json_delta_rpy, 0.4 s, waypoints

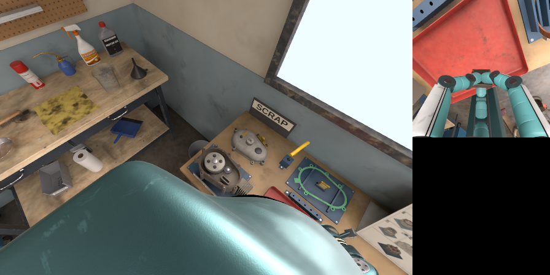R 339 -214 133, 0 1 -100, -85 -53 -1, 4, tips 0 -8 150, 7 4 150, -13 8 152. Base. Camera 77 48 864, 36 37 -86, 72 -69 0

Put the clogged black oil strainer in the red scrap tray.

{"arm": {"position": {"x": 0.2, "y": -20.1, "z": -2.0}, "rotation": {"roll": -0.2, "pitch": -0.1, "yaw": -1.1}, "grip": 0.00, "thumb": {"thumb_x": 0.0, "thumb_y": 7.0, "thumb_z": -3.7}, "index": {"index_x": -10.7, "index_y": -6.3, "index_z": -7.3}, "middle": {"middle_x": 17.0, "middle_y": -10.0, "middle_z": -10.0}}}
